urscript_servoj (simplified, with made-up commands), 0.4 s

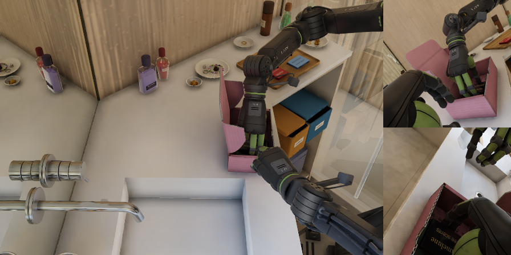R joints 61 31 -77 95 -93 58 142, 426 -10 885, 0 0 -100, -5 100 0, 45, tips 15 16 125, 24 76 126, 6 76 125, -10 43 56, -22 42 51. L joints 42 75 -69 123 124 -15 -55, 388 149 962, 18 -48 -86, -50 71 -50, 29, tips 15 -25 124, 23 -69 125, 6 -69 125, -10 -40 66, -22 -39 60. Torso joints 470. Base. Camera 456 831 1715, 13 -72 -68, -98 -18 0
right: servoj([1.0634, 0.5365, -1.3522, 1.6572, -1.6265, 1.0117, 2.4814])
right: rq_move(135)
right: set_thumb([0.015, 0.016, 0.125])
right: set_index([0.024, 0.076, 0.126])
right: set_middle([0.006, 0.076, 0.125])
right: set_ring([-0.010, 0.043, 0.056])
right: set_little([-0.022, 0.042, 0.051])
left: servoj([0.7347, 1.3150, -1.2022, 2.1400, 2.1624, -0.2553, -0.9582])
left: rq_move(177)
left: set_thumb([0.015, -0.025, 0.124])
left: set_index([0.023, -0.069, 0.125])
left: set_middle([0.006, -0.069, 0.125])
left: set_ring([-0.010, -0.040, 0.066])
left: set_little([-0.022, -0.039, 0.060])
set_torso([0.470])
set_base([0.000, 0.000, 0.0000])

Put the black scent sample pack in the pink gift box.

right: servoj([1.0506, 0.5331, -1.3569, 1.6450, -1.6332, 0.9995, 2.4681])
right: rq_move(123)
right: set_thumb([0.015, 0.013, 0.125])
right: set_index([0.024, 0.079, 0.126])
right: set_middle([0.006, 0.079, 0.125])
left: set_ring([-0.011, -0.040, 0.066])
left: set_little([-0.022, -0.039, 0.059])
set_base([0.000, 0.000, -0.0004])
